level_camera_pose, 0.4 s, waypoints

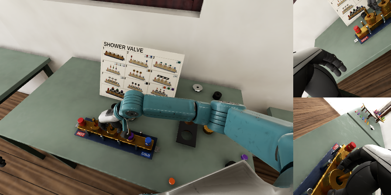R -146 542 281, 0 100 0, -96 0 29, 41, tips 16 18 124, 24 74 125, 7 74 125. L -466 467 86, 0 100 0, -13 0 -99, 56, tips 15 -11 124, 24 -82 126, 6 -83 125. Base. Head -19 50. Camera 621, 0 77 64, 100 0 0
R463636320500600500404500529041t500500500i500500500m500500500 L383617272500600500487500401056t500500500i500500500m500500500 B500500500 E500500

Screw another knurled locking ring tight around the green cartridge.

R464636321500600500404500529026t500519496i499491498m500491497 Lt501501500
